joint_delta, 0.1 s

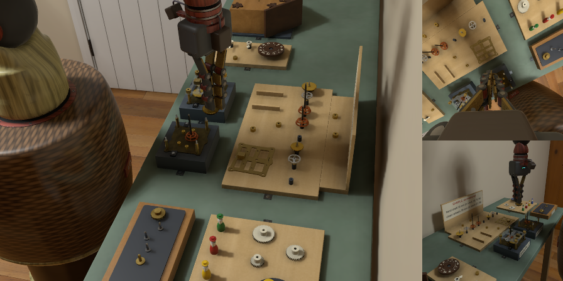R joints 2 -9 35 119 -1 34 37, 404 -16 142, 1 -1 -100, -62 -79 0, 2. Torso joints 215. Camera 499 -851 744, -10 76 -64, 100 6 -8

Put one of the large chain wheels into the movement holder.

R458448506561507491536498
